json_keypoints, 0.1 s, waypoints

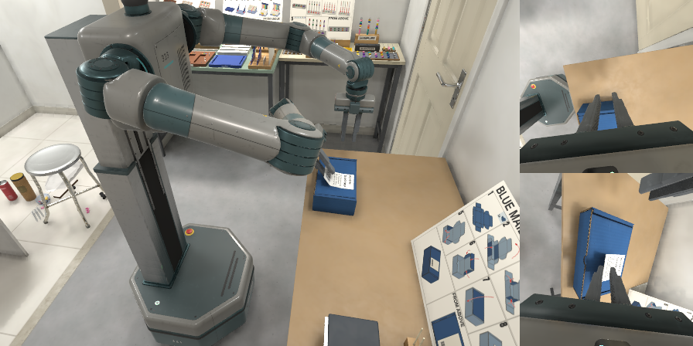R 583 38 885, 59 -1 -81, 81 -1 59, 16. L 650 221 906, 0 0 -100, 100 -1 0, 27. Base. Camera 540 -838 1590, -16 75 -64, 98 18 -4
{"right": {"points": [512.2, 38.6, 982.6, 567.9, 37.8, 874.8, 597.2, 37.5, 896.0]}, "left": {"points": [650.5, 221.0, 1025.6, 673.7, 220.6, 905.5, 626.3, 220.9, 905.7]}, "base": [0.0, 0.0, 0.000]}

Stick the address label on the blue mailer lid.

{"right": {"points": [483.8, 8.8, 1010.2, 539.6, 8.7, 902.5, 568.9, 8.6, 923.7]}, "left": {"points": [648.4, 187.5, 1021.6, 671.7, 187.2, 901.5, 624.3, 187.5, 901.6]}, "base": [-0.2, 0.2, 0.000]}
